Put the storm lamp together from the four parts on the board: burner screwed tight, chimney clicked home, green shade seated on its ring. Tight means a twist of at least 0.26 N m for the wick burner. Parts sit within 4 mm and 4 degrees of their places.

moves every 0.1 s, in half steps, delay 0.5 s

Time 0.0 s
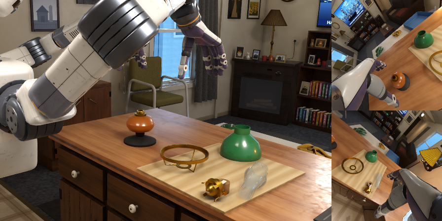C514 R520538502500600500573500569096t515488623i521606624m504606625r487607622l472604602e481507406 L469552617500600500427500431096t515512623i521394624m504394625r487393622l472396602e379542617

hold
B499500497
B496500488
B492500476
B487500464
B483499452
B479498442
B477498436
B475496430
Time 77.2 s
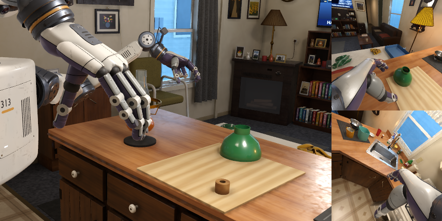C514 R477538381500600500598500482096t515488623i521606624m504606625r487607622l472604602e377507356 L524566630538576447418501443079t515500625i524406626m506406625r490460566l478461560e419572619

L592554462517506510500
L592552462517506508500
L590550464515504508500
L579546467513504508500
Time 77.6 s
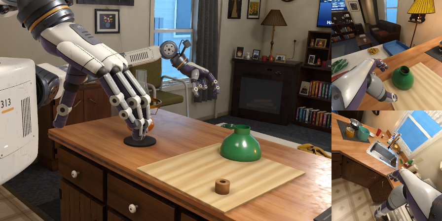C514 R477537381500600500598500482096t515488623i521606624m504606625r487607622l472604602e377507356 L541575624530584454416501446079t515500625i524406626m506406625r490460566l478461560e427553618

L556532476509504505500
L528516488
hold
L498498502
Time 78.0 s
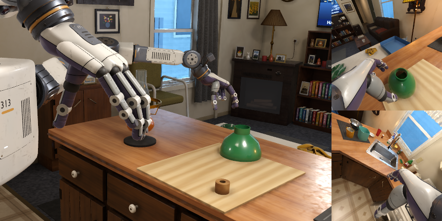C514 R477537381500600500598500482096t515488623i521606624m504606625r487607622l472604602e377507356 L561588616521591464413500450079t515500625i524406626m506406625r490460566l478461560e448538608

hold
hold
hold
hold
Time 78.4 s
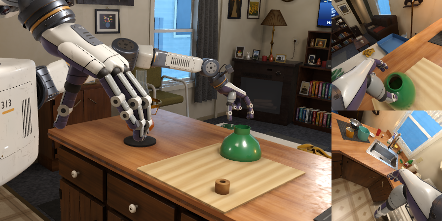C514 R478538381500600500598500482096t515488623i521606624m504606625r487607622l472604602e377507356 L572595611515594470412499453079t515500625i524406626m506406625r490460566l478461560e463539598

L500500500
hold
hold
hold
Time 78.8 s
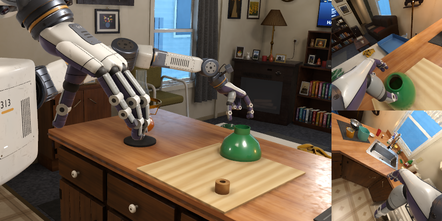C514 R477537381500600500598500482096t515488623i521606624m504606625r487607622l472604602e377507356 L572595611516594470412500452079t515500625i524406626m506406625r490460566l478461560e463539598

L505518493
L508536487500498500500
L508542487e514502488
L505534491e516494486
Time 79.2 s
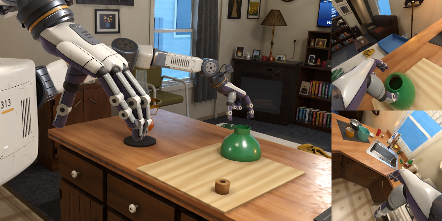C514 R477537381500600500598500482096t515488623i521606624m504606625r487607622l472604602e377507356 L572595611516594470412500452079t515500625i524406626m506406625r490460566l478461560e463539598

L505528491e516496486
L503524490e514498488
L503516496e509500491
Le503500496
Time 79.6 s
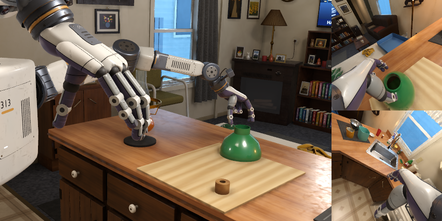C514 R477537381500600500598500482096t515488623i521606624m504606625r487607622l472604602e377507356 L573599610516594470412500452079t515500625i524406626m506406625r490460566l478461560e464540597

hold
hold
hold
hold
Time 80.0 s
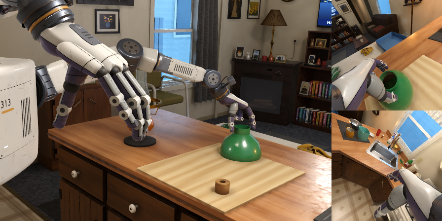C514 R477538381500600500598500482096t515488623i521606624m504606625r487607622l472604602e377507356 L574605608516594470412500452079t515500625i524406626m506406625r490460566l478461560e466540594

hold
L498498500
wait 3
Lt500496500i500504500m500505500
hold
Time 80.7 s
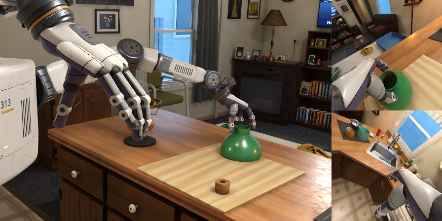C514 R477538381500600500598500482096t515488623i521606624m504606625r487607622l472604602e377507356 L574605608516594470412500452079t515500625i524406626m506406625r490460566l478461560e467540594

Li500504500m500505500
Lt500497500i500504500m500505500
Lt500497500i500504500m500505500
Lt500497500i500505500m500505500
Lt500497500i500505500m500505500
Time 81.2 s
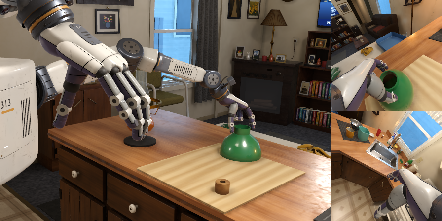C514 R477538381500600500598500482096t515488623i521606624m504606625r487607622l472604602e377507356 L574605608516594470412500452079t515500625i524406626m506406625r490460566l478461560e467539594

Lt500496500i500505500m500505500
Li500505500m500505500
Lt500496500i500505500m500499500
Lt500496500i500499500m500499500
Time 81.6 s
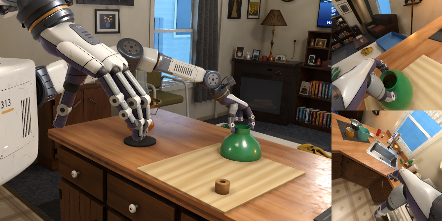C514 R477538381500600500598500482096t515488623i521606624m504606625r487607622l472604602e377507356 L574605608516594470412500452068t515496625i524412626m506414625r490460566l478461560e467539594

Lt500495500i499503500m500504499
Lt501480497i499511498m500512497r500500498l501499498
Lt502466493i498520497m500519495r500500497
L500496500t503461490i498521496m500520494r500500497l501500497
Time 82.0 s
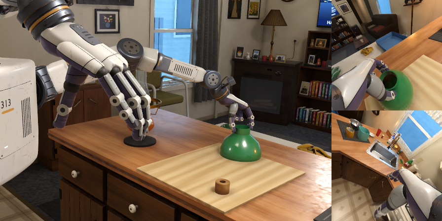C514 R477538381500600500598500482096t515488623i521606624m504606625r487607622l472604602e377507356 L574605608516594470412500452057t515491625i524418626m506419626r490460566l478461560e467539594

L500480500t503459489i498522496m499521495r500500497l501500497
L500462500m499521494r500500497
L500448498r500500497l500500498
L498446498r500500497l500500498
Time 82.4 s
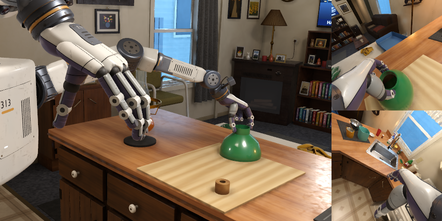C514 R477538381500600500598500482096t515488623i521606624m504606625r487607622l472604602e377507356 L574605608516594470412500452053t516488624i524420625m506420625r490460565l479461559e467539594

L498464500
L500486500r500499497l500499498
hold
hold
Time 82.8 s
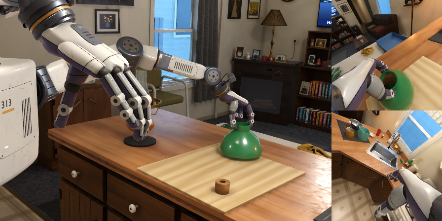C514 R478538381500600500598500482096t515488623i521606624m504606625r487607622l472604602e377507356 L574601608516594470413500452052t515488625i524421625m505422625r490460561l479461555e466538594

Lr499499499l500499498
L485484504
L464464511500498500500
L443444520500496500500r500498499
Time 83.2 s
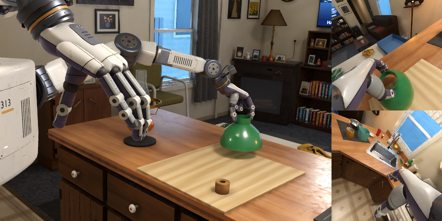C514 R477538381500600500598500482096t515488623i521606624m504606625r487607622l472604602e377507356 L574595608516594470412500452052t515488625i524421625m505422625r490460558l479460553e465535594

L428432524500494500500e424446538
L420426525500494500500e416448537
L420424523500496500500e414458534
L420424525500496502500
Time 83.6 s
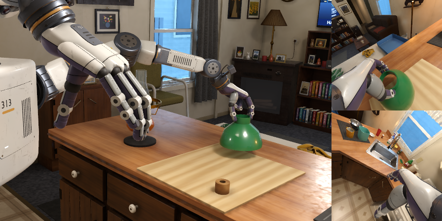C514 R478538381500600500598500482096t515488623i521606624m504606625r487607622l472604602e377507356 L574595608516594470412500452052t515488625i524421625m505422625r490459557l478459551e464534595

L422424525500494502500
L419424527500494502500
L420424525500494500500e421480517
L420424525500494500500e426478510
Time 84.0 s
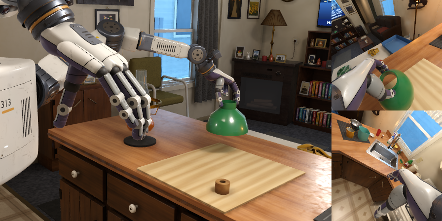C514 R477538381500600500598500482096t515488623i521606624m504606625r487607622l472604602e377507356 L558580613518594471415500448052t515488625i524421625m505422625r490457556l478459551e450524602

L422422525502494502500e429478504
L422422525502492502500e434476499
L422420525500492502500e434474495
L422422525500492502500e439476491
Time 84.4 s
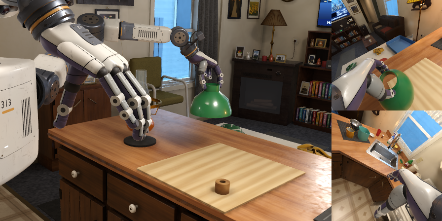C514 R477538381500600500598500482096t515488623i521606624m504606625r487607622l472604602e377507356 L542565619519594472417500445052t515488625i524421625m505422625r490457556l478459551e432519608

L422420525500490502500e443476488
L422422525500490502500e444476484
L417424527500490500500e442480484
L413436528500492500500e439488485
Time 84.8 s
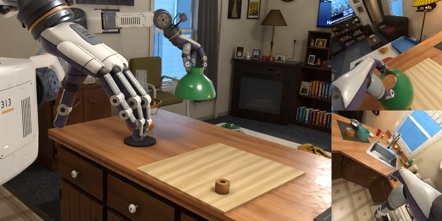C514 R477538381500600500598500482096t515488623i521606624m504606625r487607622l472604602e377507356 L526550624521594473420500440052t515488625i524421625m505422625r490457556l478459551e417515610

L405450531500494502500e435498489
L401468532500496502500e432508493
L398484534e428518494
L405504531e430526496
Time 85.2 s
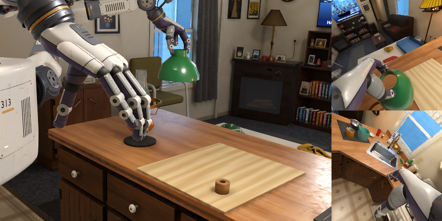C514 R477537381500600500598500482096t515488623i521606624m504606625r487607622l472604602e377507356 L511535629522594474424500435052t515488625i524421625m505422625r490457556l478459551e404510608

L419528527e434532497
L443550518
L470564510
L492570503
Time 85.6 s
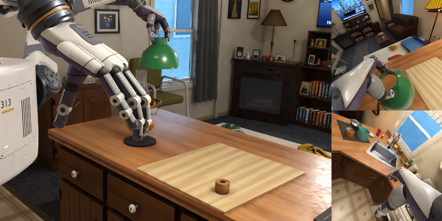C514 R477538381500600500598500482096t515488623i521606624m504606625r487607622l472604602e377507356 L491526636523594475427500432052t515488625i524421625m505422625r490457556l478459551e391510606

L500572500
L500572498
L498570498
L498570498
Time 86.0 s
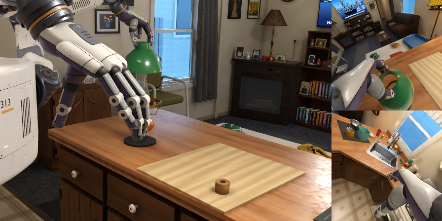C514 R477537381500600500598500482096t515488623i521606624m504606625r487607622l472604602e377507356 L477532641523594475427500432052t515488625i524421625m505422625r490457556l478459551e377516605

L500566500e488510498
L500552500e492506499
hold
hold
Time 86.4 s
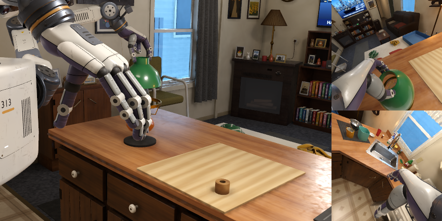C514 R477538381500600500598500482096t515488623i521606624m504606625r487607622l472604602e377507356 L476549641522594475427499432052t515488625i524421625m505422625r490457556l478459551e373522606

hold
L498498500t503459488i497522495m501520494
hold
L500502498502500500500
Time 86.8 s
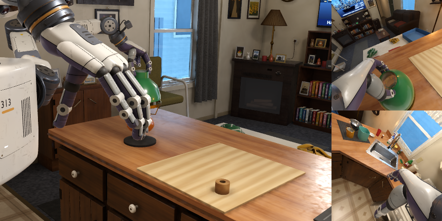C514 R477537381500600500598500482096t515488623i521606624m504606625r487607622l472604602e377507356 L476561641522594475427499432052t515488625i524421625m505422625r490457556l478459551e370525607

L500506498
L498510498
L498512500
L500512500
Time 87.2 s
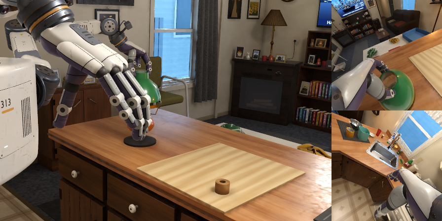C514 R477538381500600500598500482096t515488623i521606624m504606625r487607622l472604602e377507356 L476561641522594475427499432052t515488625i524421625m506422625r490457556l478459551e370525607

L500514500
hold
hold
hold
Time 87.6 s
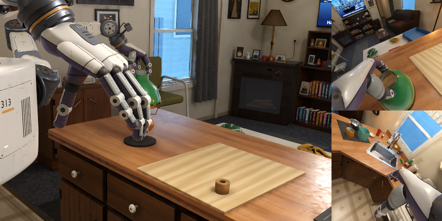C514 R477538381500600500598500482096t515488623i521606624m504606625r487607622l472604602e377507356 L476563641522594476427500432052t515488625i524421625m506422625r490457556l478459551e370526606

L500500500t502478497i499511499m500510498
Lt501500500i500501500m500501500
Lt500502500i500498500m500498500
Lt500504500i500496500m500496500
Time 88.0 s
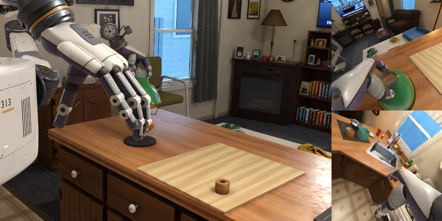C514 R477538381500600500598500482096t515488623i521606624m504606625r487607622l472604602e377507356 L476565641522594476427500432052t515488625i524421625m506422625r490457556l478459551e370526607

Lt500509499i500490500m500490500r500501502l500501501
Lt500509499i500489500m500489500r500503503l501502505
Lt500504500i500495500m500494500r500502506l500501504
L495484503t500499501m500499500r500501504l500501503
L490458511l500500502
L480432511t500497500r500500502
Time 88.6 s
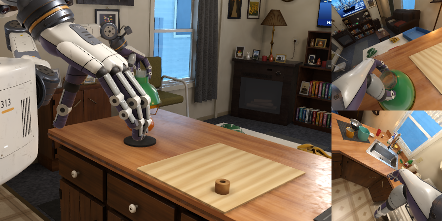C514 R477538381500600500598500482096t515488623i521606624m504606625r487607622l472604602e377507356 L476565641522594476427500432058t515492625i524419626m506419625r490457556l478459551e370526607

L473418504r500500502l501500502
L462420483r500500502e481506491
L452436453r500500502l500500502e466536495
L451456434r500500502l500500502e462554499
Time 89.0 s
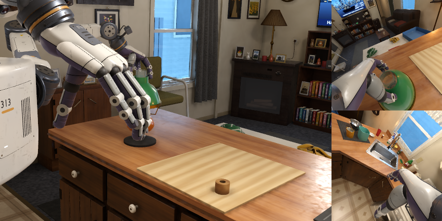C514 R477538381500600500598500482096t515488623i521606624m504606625r487607622l472604602e377507356 L476565641522594476427500432074t515499624i524410626m506410626r490460561l478460555e370526607

L455466435r500500502e471554502
L468478453e482540501
L485490478e492520501
Le500506502
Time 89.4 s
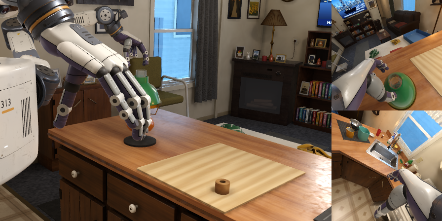C514 R477538381500600500598500482096t515488623i521606624m504606625r487607622l472604602e377507356 L470549641522594476427500432070t515496624i524410626m506410626r490460563l479461557e368525605

L502502500
hold
hold
hold
